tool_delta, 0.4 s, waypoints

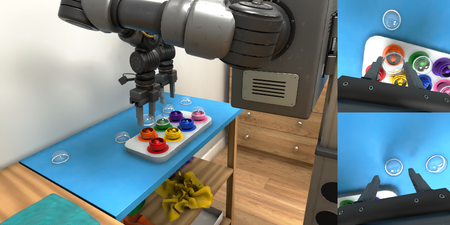R -30 409 1156, 0 100 0, 57 0 82, 70. L -102 378 859, -7 100 5, 57 0 82, 53. Base. Camera 475, -2 39 92, 100 6 0

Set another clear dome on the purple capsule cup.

R500501524 L499500517500500500497 B500500499
